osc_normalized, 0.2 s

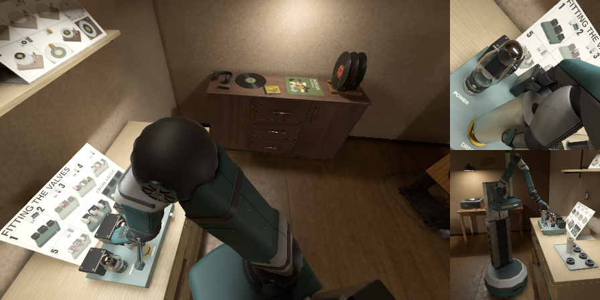R 310 361 1001, 7 -4 -100, 51 86 0, 42, tips 16 19 124, 22 75 126, 4 75 125. Base. Camera 12 142 1704, 61 -26 -75, -39 -92 0

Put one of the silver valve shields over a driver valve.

[0.007, 0.000, -0.027, 0.007, -0.018, 0.014, 0.44, 0.000, 0.000, 0.000, 0.000, 0.000, 0.000, 0.000, 0.000, 0.000, 0.000, 0.000, 0.000]
